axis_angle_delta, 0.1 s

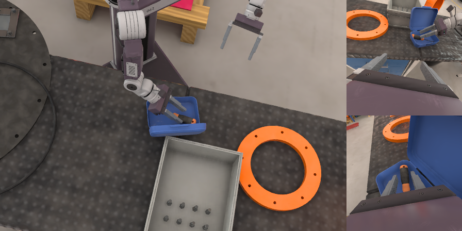R 538 -199 53, 60 49 -64, 63 -77 0, 43. L 453 119 159, 42 -64 -65, -83 -56 0, 110. Camera 999 -709 1576, -28 29 -91, 55 83 9

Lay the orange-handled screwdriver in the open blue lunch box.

right position: -1.5 -1.2 4.0; rotation: 0.99 0.03 0.10 0.5; gripper: 5.4
left position: 0.0 0.0 0.0
